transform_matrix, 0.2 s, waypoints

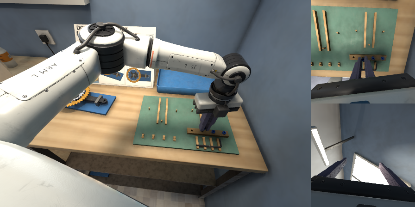R 385 -15 1883, 63 71 32, 44 2 -90, 128. L 473 -38 915, 0 -1 -100, 45 -89 1, 12. Base. Head 22 48. Camera 143 30 1359, 62 26 -74, 38 -92 0
right matrix: 0.642 0.439 0.629 0.385 -0.707 0.019 0.707 -0.015 0.298 -0.898 0.323 1.883; gripper: 0.128
left matrix: 0.893 0.449 0.005 0.473 0.449 -0.893 -0.006 -0.038 0.002 0.008 -1.000 0.915; gripper: 0.012
base: 0.000 0.000 0.000
head: 0.391 0.836

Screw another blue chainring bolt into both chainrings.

right matrix: 0.641 0.439 0.629 0.385 -0.707 0.019 0.707 -0.015 0.299 -0.898 0.323 1.883
left matrix: 0.889 0.457 0.005 0.470 0.457 -0.889 -0.006 -0.022 0.002 0.008 -1.000 0.953; gripper: 0.007
